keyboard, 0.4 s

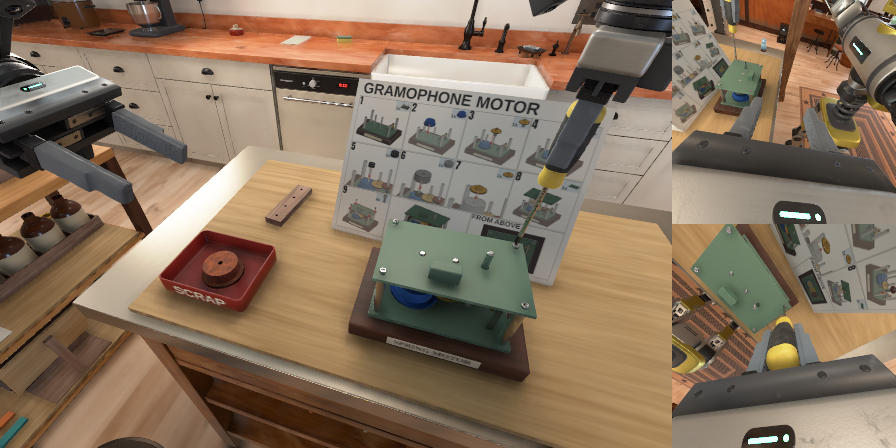R 261 169 324, -2 100 2, 65 0 76, 29. L -171 147 248, 89 35 -30, -32 0 -95, 59. Base. Head 18 41. Camera 461, 0 66 75, 100 0 0

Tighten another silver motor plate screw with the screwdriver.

R> r1 q49 x10
